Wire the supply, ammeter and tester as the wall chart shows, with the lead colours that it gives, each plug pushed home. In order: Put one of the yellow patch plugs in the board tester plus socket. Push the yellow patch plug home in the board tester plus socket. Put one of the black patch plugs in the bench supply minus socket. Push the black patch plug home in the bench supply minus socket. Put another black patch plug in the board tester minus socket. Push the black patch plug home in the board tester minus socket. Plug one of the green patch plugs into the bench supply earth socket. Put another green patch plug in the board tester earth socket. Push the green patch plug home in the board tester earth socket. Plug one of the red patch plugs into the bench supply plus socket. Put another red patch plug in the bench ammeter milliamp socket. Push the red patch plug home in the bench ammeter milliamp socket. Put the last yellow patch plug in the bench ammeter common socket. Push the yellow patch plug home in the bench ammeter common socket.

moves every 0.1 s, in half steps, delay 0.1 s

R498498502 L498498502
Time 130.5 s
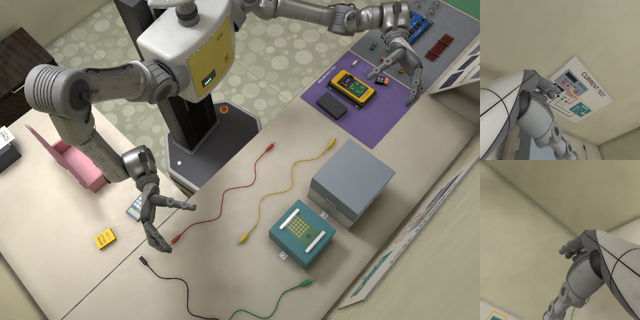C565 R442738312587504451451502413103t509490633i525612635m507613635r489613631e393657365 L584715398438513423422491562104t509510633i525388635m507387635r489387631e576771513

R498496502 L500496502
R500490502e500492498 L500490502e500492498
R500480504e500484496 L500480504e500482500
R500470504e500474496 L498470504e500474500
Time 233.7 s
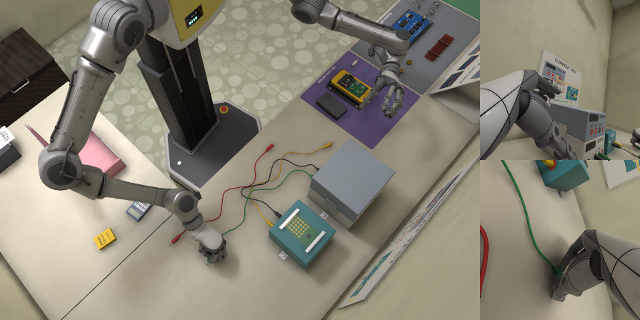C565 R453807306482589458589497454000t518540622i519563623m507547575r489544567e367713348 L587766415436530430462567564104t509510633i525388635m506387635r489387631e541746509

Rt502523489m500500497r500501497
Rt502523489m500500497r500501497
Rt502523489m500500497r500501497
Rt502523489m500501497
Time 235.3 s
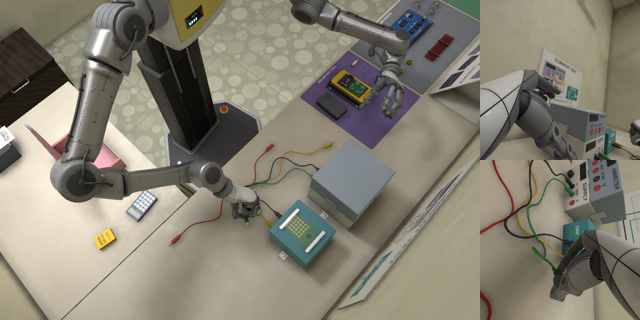C565 R484794336499587451597512520000t518540622i519562623m507549568r489547560e385706335 L587766414436530430462567564104t509510633i525388635m506387635r489387631e541747509

R581506574499448512500t502523488
R579512554499448512500t503524488e611482478
R566518522499456510500t503524488e600474481
R551520493499466506500t503524488
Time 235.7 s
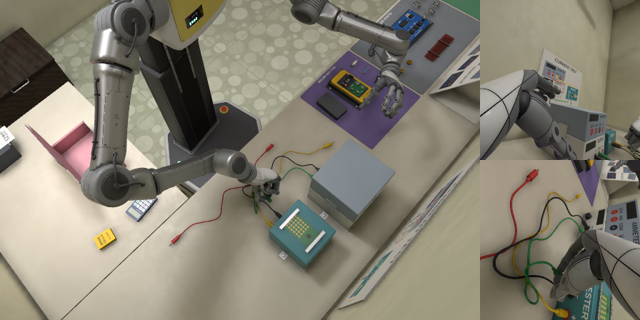C565 R502796351511586451581521555000t518540622i519562623m507549568r489547560e406706331 L587766415436530430462567564104t509510633i525388635m506387635r489387631e541746509

R530520481500478504500t503524488
R516510481500486502500t503524488
R507504493t503524488
R502500498500498500500t502519491i504483491
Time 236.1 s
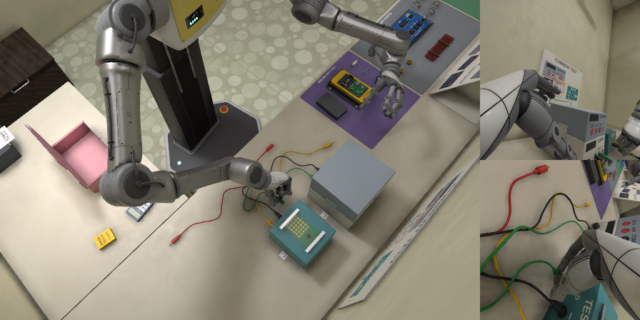C565 R510800349517586452569525568000t518540622i519562623m507549568r489547560e417702329 L587766414436530430462567564104t509510633i525388635m506387635r489387631e541746509

Rt501513494i502488494m500500499r500500499
Rt501511495i502491496
Rt501511495
Rt501511495
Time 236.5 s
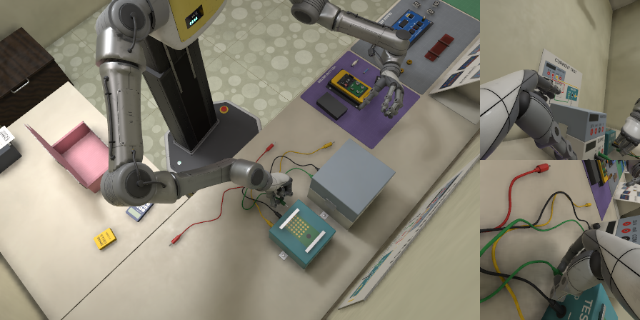C565 R511800349517586453568525569000t518539622i519562623m507549567r489547559e418702329 L587766415436530430462567564104t509510633i525388635m506387635r489387631e541746509

Rt501511496m500500501r500500501
Rt501511496
R498498502t501511496
R496500502t501511495
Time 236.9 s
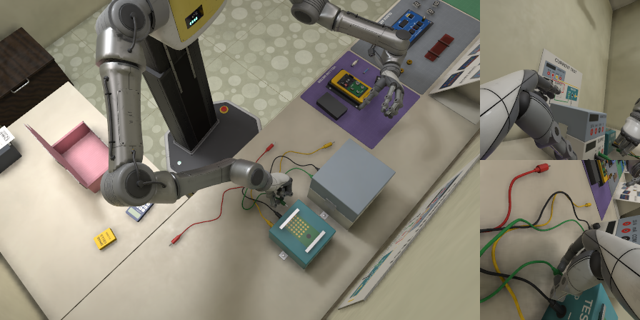C565 R511800349517586453568524569000t518540622i519563623m507549567r489547560e418702329 L587766415436530430462567564104t509510633i525388635m506387635r489387631e541746509

Rt501511495
Rt501511495
Rt501511496
Rt501511496
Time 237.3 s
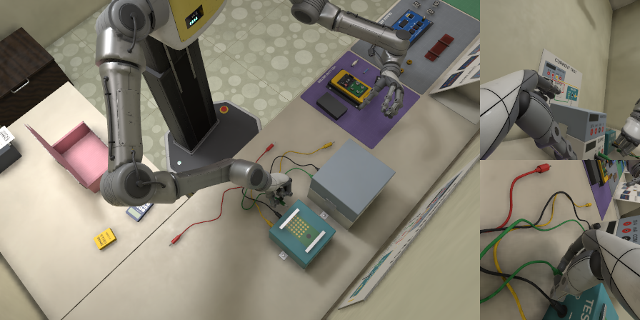C565 R510800349517586453568524569000t518540622i519563623m507549568r489547560e417702329 L587766415436530430462567564104t509510633i525388635m506387635r489387631e541746509

R500496500t501511496
R506494497t501511495
R513492491498500498500
R513494491
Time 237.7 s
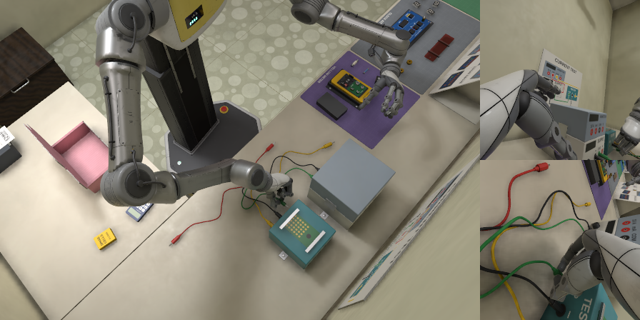C565 R511800348517586452568524569000t518540622i519563623m507549568r489547560e418701329 L587766415436530430462567564104t509510633i525388635m506387635r489387631e541746509

R511496491
R507498493
R507498493
R509496493t501512495i501490495
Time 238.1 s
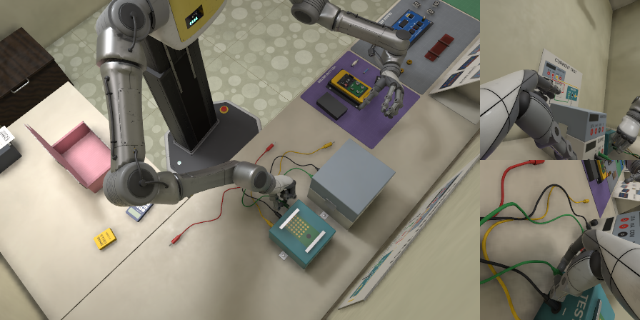C565 R513799346518586452568524569000t518540622i519563623m507549568r489547560e420701329 L587766415436530430462567564104t509510633i525388635m506387635r489387631e541746509

R511496491t502514494i502488494
Rt502517493i503485493
Rt502519492i503483491
Rt502521490i502481489
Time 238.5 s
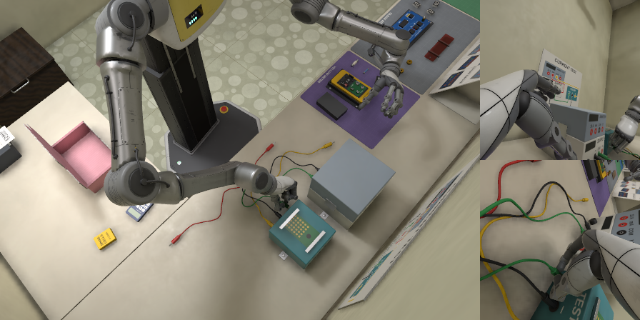C565 R515799345518586452568524569000t518540622i522562623m507549568r489547560e421700329 L587766415436530430462567564104t509510633i525388635m506387635r489387631e541746509

Rt503523489i500479487
Rt503523489
Rt503523488
Rt503523488
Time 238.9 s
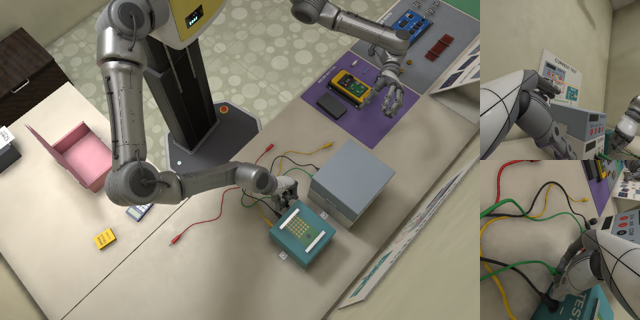C565 R515799345518586452568524569000t518540622i520562624m507549568r489547560e421700329 L587766415436530430462567564104t509510633i525388635m506387635r489387631e541746509

R500498498t503524488
R496498504t503524488
R489498509t503524488
R487498515t503523489i503480488
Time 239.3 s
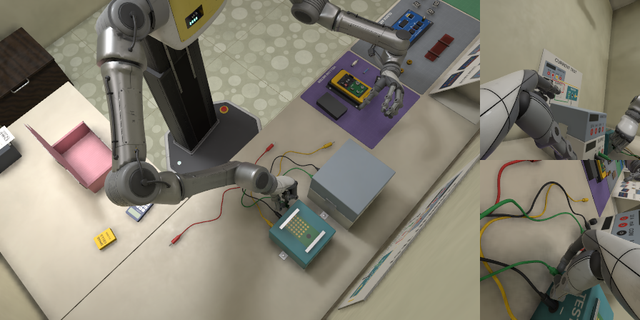C565 R514799345518586452568524569000t519545620i520557621m507549568r489547560e421701329 L587766415436530430462567564104t509510633i525388635m506387635r489387631e541746509

R487496515t501518492i503484490
Rt499495503i499504503m500498506r500497505
Rt500498503i499501503m499498513r500496511
R500500502t500500502i500499502
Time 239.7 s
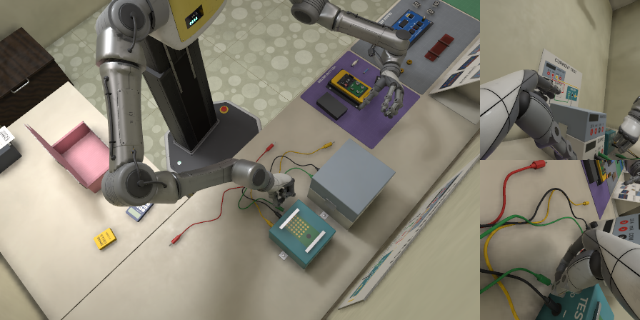C565 R512799347518586452568524569000t519545621i520558622m507547571r489545563e418701329 L587766415436530430462567564104t509510633i525388635m506387635r489387631e541746509

Ri500497501
Rt501510496i501491495m500501500r500501500
Rt501509496i501492495m500500496r500500497
Rt500504499i500497499r500500497
Rt500502499i500498499
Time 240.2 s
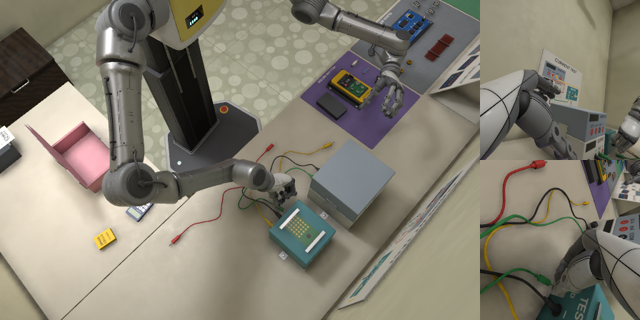C565 R513799348518586452568524569000t519546622i520557623m507547578r489544570e419701329 L587766415436530430462567564104t509510633i525388635m506387635r489387631e541746509

Rt500498500i500502500m500500501r500500501
Rt499492500i500507500m500500502r500500503
Rt498491500i499509500m500500502r500500503
Rm500500502
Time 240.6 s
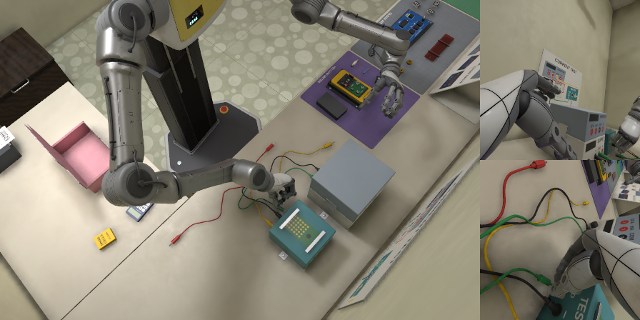C565 R513799348518586452568524569000t518542622i519560624m507547578r489543569e419701329 L587766415436530430462567564104t509510633i525388635m506387635r489387631e541746509

Ri499503500m500500502
R495492506t500498500i500502500
R489480513t500498500i500502500
R480468520t499497500i499503500
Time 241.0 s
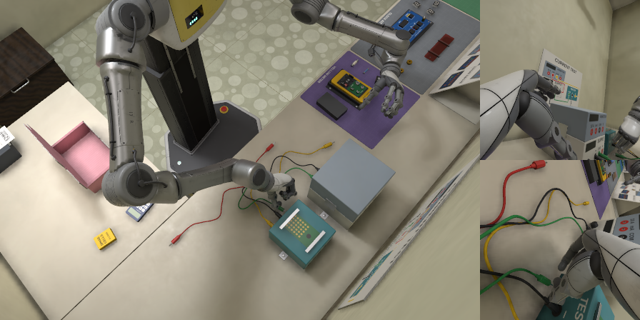C565 R512799348518586452568524569005t517535622i519567624m507547580r489543571e418701329 L587766415436530430462567564104t509510633i525388635m506387635r489387631e541746509

R478464522t499497500i499503500
R480470518
R489484511
R495494506
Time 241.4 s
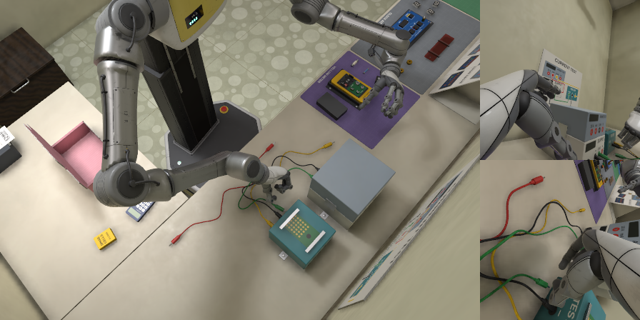C565 R509792352518586452568524569010t517532622i518570624m507547580r489543571e415698328 L587766415436530430462567564104t509510633i525388635m506387635r489387631e541746509

hold
hold
hold
R476492494513484491500
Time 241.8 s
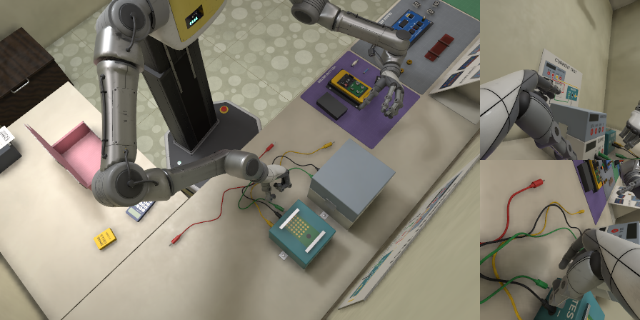C565 R508792352518586452568524569010t517532622i518570624m507547580r489543571e414698328 L587766415436530430462567564104t509510633i525388635m506387635r489387631e541746509

R453488486524466482500
R444494481528462481500
R449502483526466482500
R467504489519476488500
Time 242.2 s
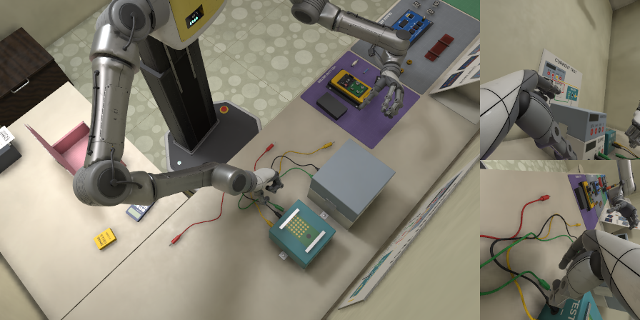C565 R502791350533589467556509582010t517532622i518571624m507547580r489543571e406690326 L587766415436530430462567564104t509510633i525388635m506387635r489387631e541746509

R483502492513486493500
R492500499506492499500
hold
hold
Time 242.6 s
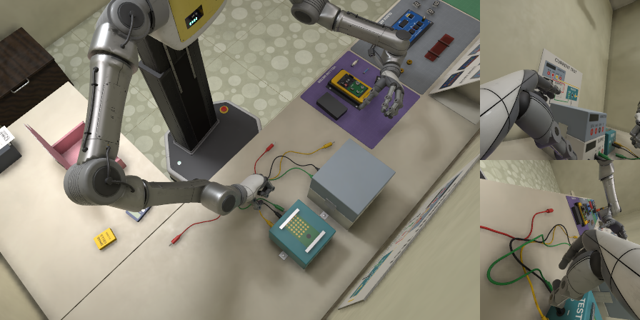C565 R497792349542589481546497589010t517532622i518571624m507547580r489543571e405686325 L587766414436530430462567564104t509510633i525388635m506387635r489387631e541746509

hold
hold
hold
hold
hold
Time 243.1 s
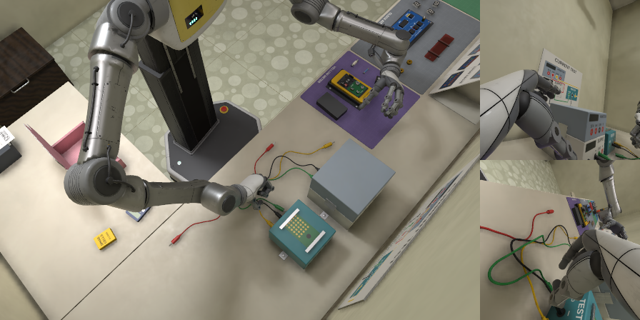C565 R497792349541589481545498589010t517532622i518571624m507547580r489543571e406685325 L587766415436530430462567564104t509510633i525388635m506387635r489387631e541746509

R500498502
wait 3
R516504505498518500500
R529510507498538500500
R529516507498546502500
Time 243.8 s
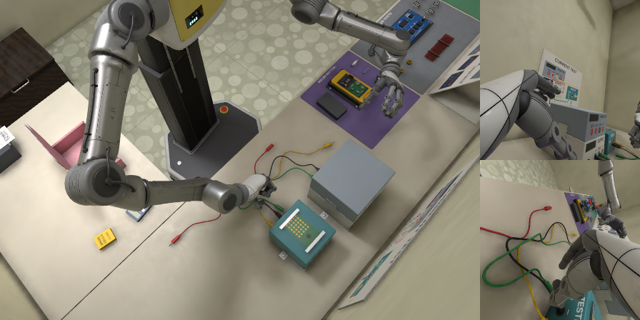C565 R500792349540589478552498585010t517532622i518571624m507547580r489543571e405688326 L587766414436530430462567564104t509510633i525388635m506387635r489387631e541746509

R526522504496544502500
R516538503496530500500
R504552502
R500548502
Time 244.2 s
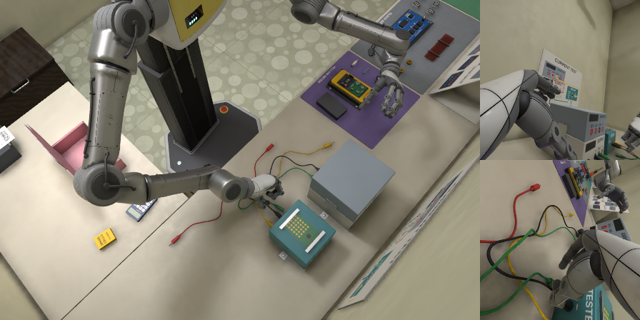C565 R504799349531589468572500569010t517532622i518571624m507547580r489543571e397707333 L587766415436530430462567564104t509510633i525388635m506387635r489387631e541746509

R500534502
R498526502
R498522502t500502500i500498500
R498512502500500500500t501505500i501495500
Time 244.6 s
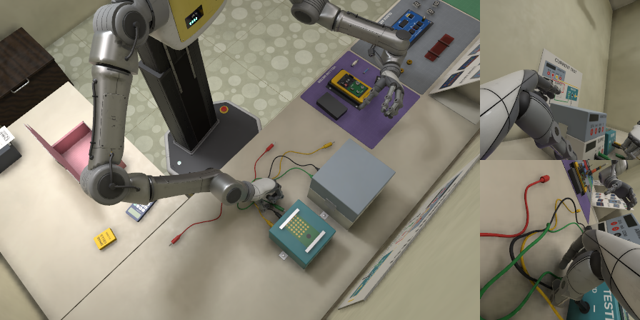C565 R504806349532589467572500569010t517532622i518571624m507547580r489543571e398714336 L587766415436530430462567564104t509510633i525388635m506387635r489387631e541746509

R498506502
Rt501505500i501495500
Rt501505500i501495500
Rt501505500
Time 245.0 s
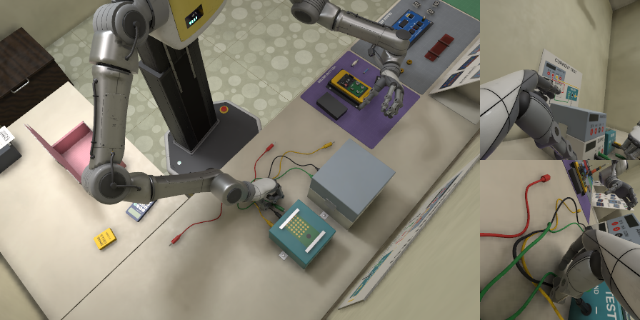C565 R504807350532589467572499569003t517537622i518567624m507547580r489543571e398715337 L587766415436530430462567563104t509510633i525388635m506387635r489387631e541746509

Rt501505500i500495500
Rt501505500
Rt501505500i501496500
Rt501505500i501496500
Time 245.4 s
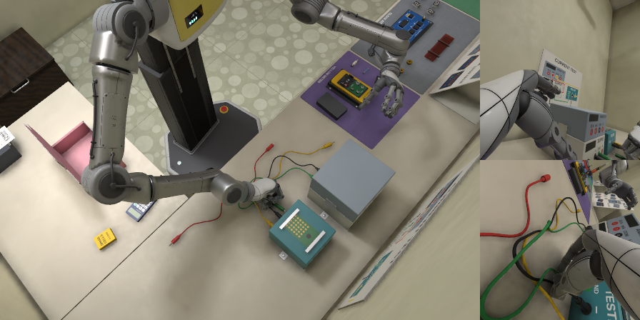C565 R504807349532589467572499569000t518542622i519563623m507547580r489543571e398715337 L587766415436530430462567564104t509510633i525388635m506387635r489387631e541746509

Rt501505500i501496500
Rt501505500i500496500
Rt501505500i500496500
Rt501505500i500495500
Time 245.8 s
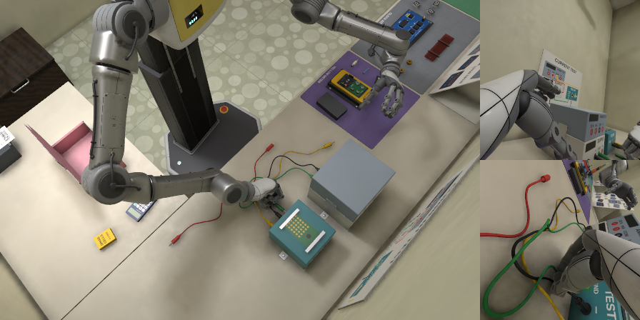C565 R504806349532589467572499569000t519545623i519561624m507547580r489543571e398715337 L587766415436530430462567564104t509510633i525388635m506387635r489387631e541746509

Rt500501500i500499500
Rt501506497i501495497m500500499r500500499
Rt501511495i502490495m500500497r500500497
Rt502514494i503487494m500500496
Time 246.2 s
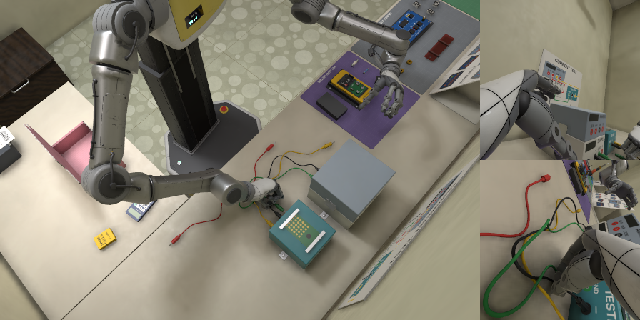C565 R504806349532589467572500569000t519546622i519560624m507547579r489543570e398715337 L587766415436530430462567564104t509510633i525388635m506387635r489387631e541746509

Rt501514494r500500497
Rt502513494m500500497r500500497
Rt501513495m500500497r500500497
Rt501513495m500500497r500501497
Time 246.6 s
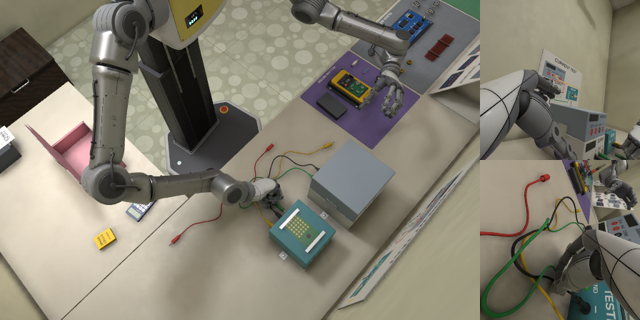C565 R504806349532589467572499569000t519547622i521560624m507547575r489543566e398715337 L587766415436530430462567564104t509510633i525388635m506387635r489387631e541746509

Rt501513495m500500497r500501497
Rt501512494m500500497r500501497
R494506503t501512494i500487494m500500497r500501497
R489500507t501512494m500501497
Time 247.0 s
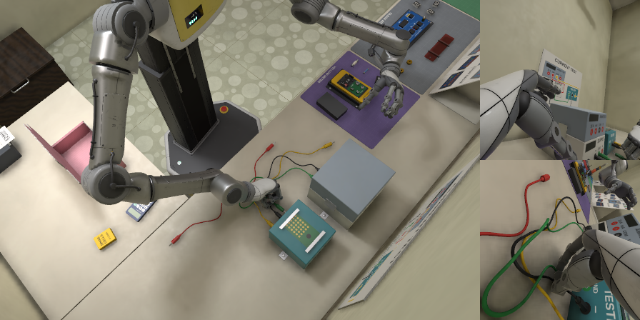C565 R504806349532589467572499569000t519547623i522560624m507547571r489545562e398715337 L587766415436530430462567564104t509510633i525388635m506387635r489387631e541746509

R483496514t501513494r500501498
R473494528t501513494m500501498r500501499
R464496537t501511495i501491495m500501499r500501499
R462498541t501507497i500495497
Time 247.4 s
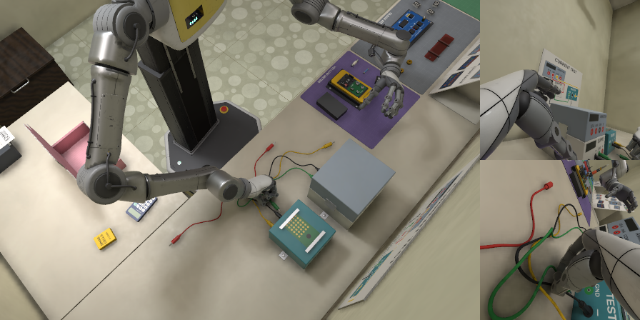C565 R500806353532589467572500569000t519546623i520559624m507548568r489546560e395715338 L587766414436530430462567564104t509510633i525388635m506387635r489387631e541746509

R469500533t501506497r500500501
R482502520t500499499i500501499m500498503r500499504
R495492508t498490499i499507500m500499508r500497507
R502468500t498486499i499510500r500499506
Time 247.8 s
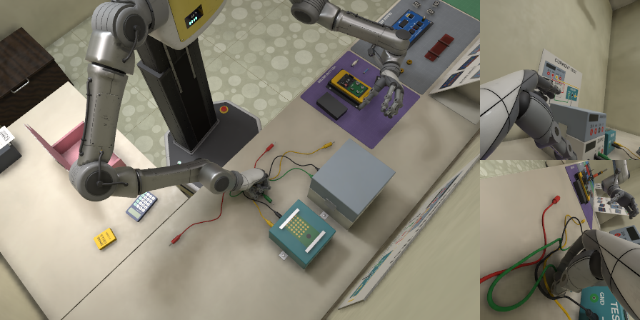C565 R495806358532589467572500569000t519545623i519560623m507547570r489545563e388718341 L587766415436530430462567564104t509510633i525388635m506387635r489387631e541746509

R511442489500496498500t498488500i499509501m500500505r500499506
R524430476502492498500t499494500r500499505
R531434471504490498500i500501500m500500502
R520462482m500500504
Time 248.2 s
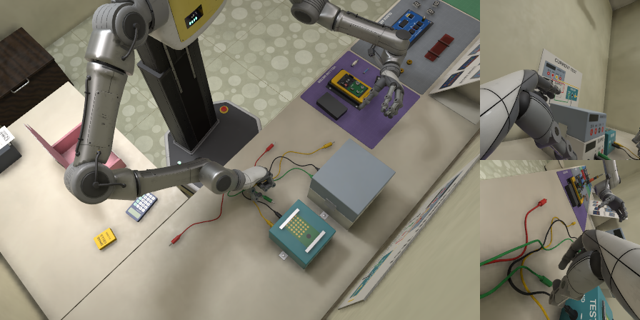C565 R499795355534589469570498572010t517532622i518570624m507547576r489543570e390709336 L587766415436530430462567564104t509510633i525388635m506387635r489387631e541746509

R505486494
R498498502
hold
hold
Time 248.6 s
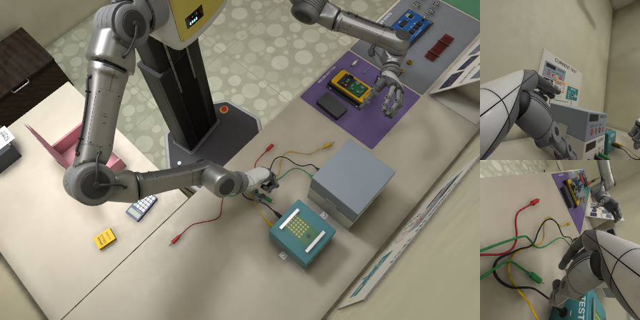C565 R500792353534589471568498573010t517532622i518570624m507547580r489543571e393703332 L587766415436530430462567564104t509510633i525388635m506387635r489387631e541746509

hold
R498534502500484498500
R496564502500472498500
R496566500500476500500
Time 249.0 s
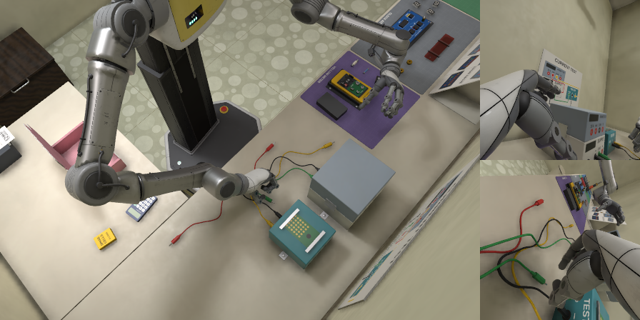C565 R500796354537589473563497578010t517532622i518570624m507547580r489543571e395703332 L587766415436530430462567564104t509510633i525388635m506387635r489387631e541746509

R498548502500488500500
R496534502
R496528504
R498516504
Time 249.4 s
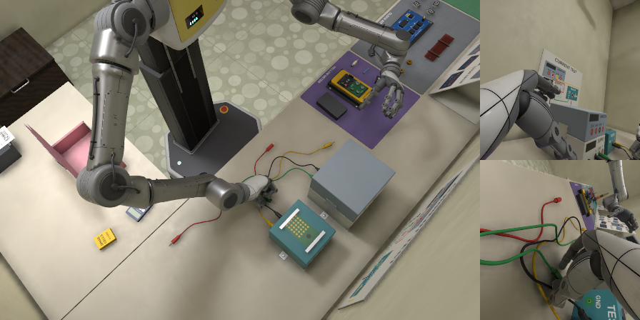C565 R500806353540589476556497583010t517532622i518570624m507547580r489543571e401706332 L587766414436530430462567564104t509510633i525388635m506387635r489387631e541746509

hold
Rt500503501i500497501
Rt500504501i500496501
hold
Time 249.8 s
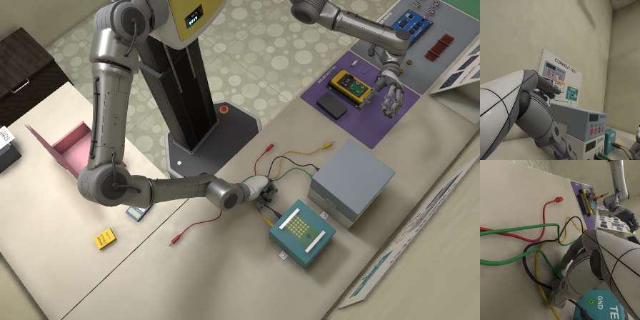C565 R500807354540589476556497583009t517532622i518568623m507547580r489543571e401707332 L587766415436530430462567564104t509510633i525388635m506387635r489387631e541746509

Rt501505500i501495500
Rt501505500i501495500
Rt501505500i501495500
Rt501505500i501495500
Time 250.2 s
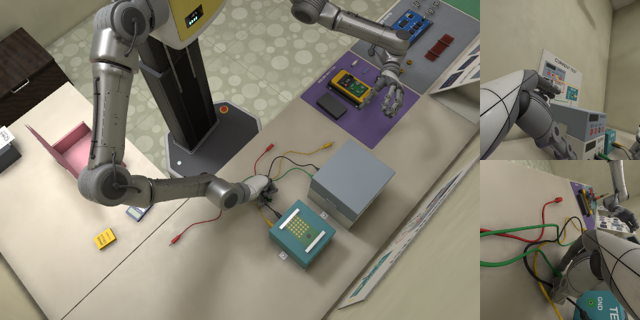C565 R500807354540589477556497583003t517536622i519565624m507547580r489543571e401707332 L587766415436530430462567563104t509510633i525388635m506387635r489387631e541746509

Rt501505500
Rt500504499i500496499
Rt501513495i502486494m500500497r500501498
Rt502522490i504478487r500500497
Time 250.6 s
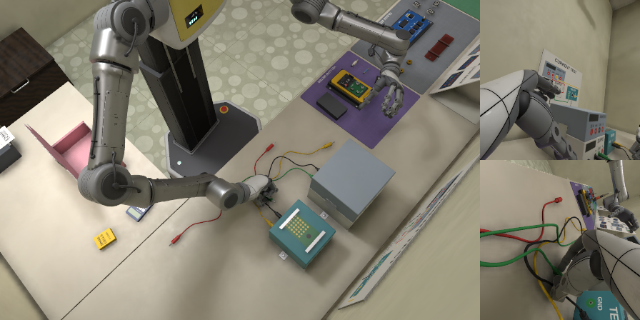C565 R500807354540589477556496583000t518539622i519564624m507547580r489543571e401707332 L587766415436530430462567563104t509510633i525388635m506387635r489387631e541746509

Rt503524489i505477486m500500496r500500497
Rt503524489m500500497r500500497
Rt502524489m500500497r500500497
Rt503524489m500500497r500500497
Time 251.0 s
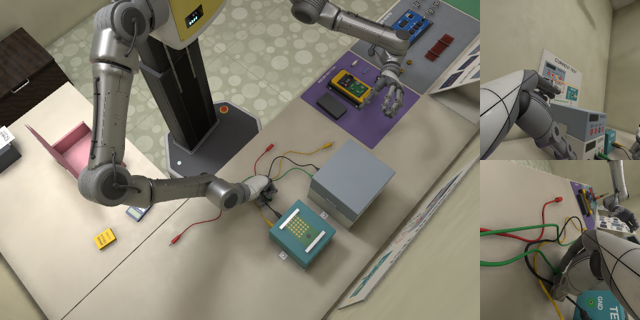C565 R500807354540589477556497583000t518539622i519562623m507547575r489543567e401707332 L587766415436530430462567564104t509510633i525388635m506387635r489387631e541746509

Rt503524489m500500497r500501497
Rt503524489m500500497r500501497
Rt503524489m500500497r500501497
Rt503524489m500500497r500501497
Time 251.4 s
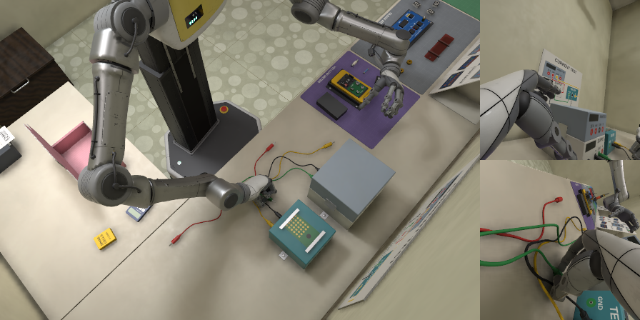C565 R500807354540589476556497583000t518539622i519562623m507547571r489544563e402707332 L587766415436530430462567564104t509510633i525388635m506387635r489387631e541746509

R496498500t503524489m500501498
R498478500498500500500t503524489m500501498r500501499
R506452503494504503500t503524489m500501499r500502499
R511426509485512511500t502519492i504481490m500501499
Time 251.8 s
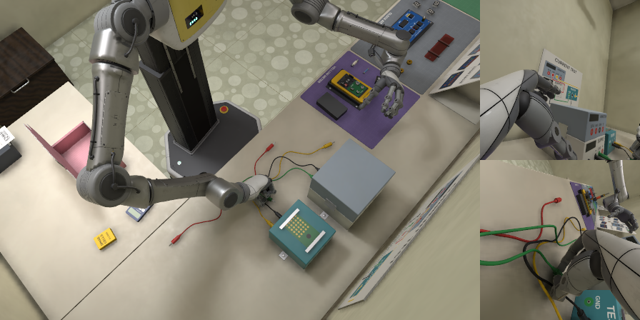C565 R500804353539589476556498582000t518540622i519562623m507548568r489546561e401706332 L587766414436530430462567564104t509510633i525388635m506387635r489387631e541746509

R521438508478518516500t502515494i503485493m500501499r500501499
R538480500476520518500t501512495i502488494
R547512488480516516500t502515494i503486493
R542522480487512513500t502517493i503484491
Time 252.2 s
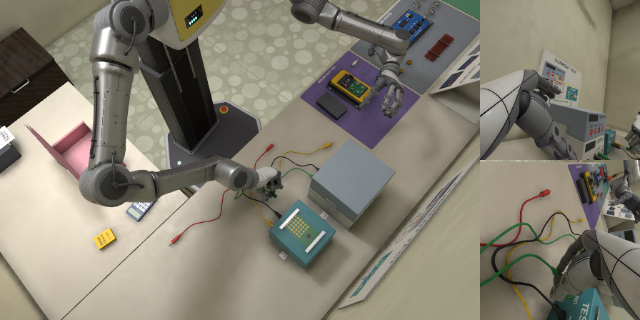C565 R506796353526588459565515574000t518539622i519562623m507549567r489547560e404703330 L587766415436530430462567564104t509510633i525388635m506387635r489387631e541746509

R528518479491508509500t502520491i503481489
R515512487493504505500t502521490i498480487r500500501
R507504495496502502500t503523489i495479486
Rt503521490i500479487
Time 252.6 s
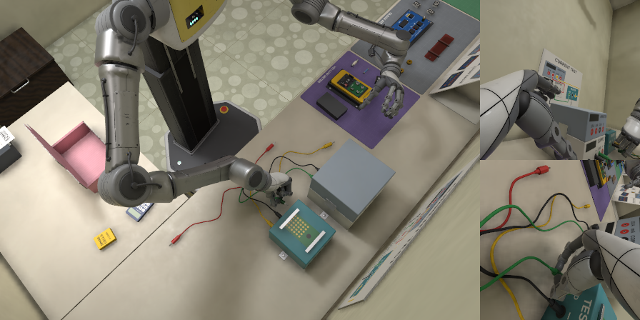C565 R511800349518586453567524570000t518540622i522562624m507549567r489547560e414705331 L587766414436530430462567564104t509510633i525388635m506387635r489387631e541746509

Rt503516493i501484491r500500499
Rt502511495i501489494
hold
hold
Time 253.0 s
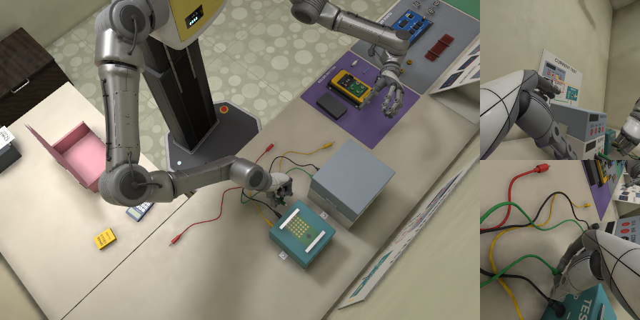C565 R511800348518586453568524570000t518539623i520562624m507549567r489547559e414706331 L587766415436530430462567564104t509510633i525388635m506387635r489387631e541746509

Ri501490495r500500501
R502498498500504500500
R507498493498510498500
R511498489496510496500
